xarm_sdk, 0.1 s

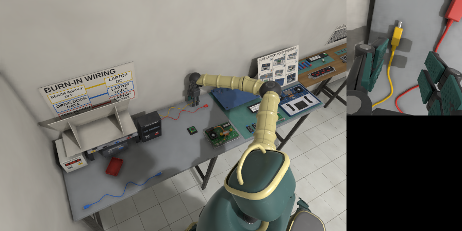R 646 -731 46, -2 -4 -100, -86 50 0, 56. Base. Camera 175 324 1325, 32 -53 -79, -83 -55 3
arm.set_servo_cartesian([645.6, -731.1, 46.4, -179.8, -2.6, -120.2])
arm.set_gripper_position(425)
base.move(0.0, 0.0, 0.0)

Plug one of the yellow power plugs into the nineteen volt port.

arm.set_servo_cartesian([646.2, -733.8, 40.5, -179.8, -2.6, -120.0])
base.move(-0.1, 0.0, 0.0)
